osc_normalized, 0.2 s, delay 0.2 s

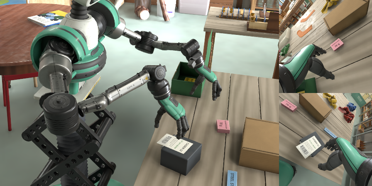R 434 -222 974, -21 -1 -98, 98 -1 -21, 67, tips 15 6 125, 21 88 126, 4 88 125, -12 88 122, -28 90 109. L 533 160 922, -12 1 -99, -99 -5 12, 88, tips 16 6 125, 21 -94 128, 4 -100 125, -13 -100 122, -28 -97 106. Base. Camera 561 -1321 1710, -18 86 -48, 97 22 3

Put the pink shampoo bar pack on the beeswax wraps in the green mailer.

[0.000, 0.000, 0.000, 0.000, 0.000, 0.000, -0.40, 0.000, 0.000, 0.000, 0.000, 0.000, 0.000, 0.000, 0.000, 0.000, 0.000, 0.000, 0.000, 0.000, 0.000, 0.000, 0.218, -0.131, -0.110, 0.002, -0.054, 0.024, -0.61, -0.006, -0.016, 0.001, 0.001, 0.023, 0.001, 0.000, 0.020, 0.000, 0.000, 0.027, 0.000, 0.000, 0.000, 0.000, 0.000, 0.000, 0.000]
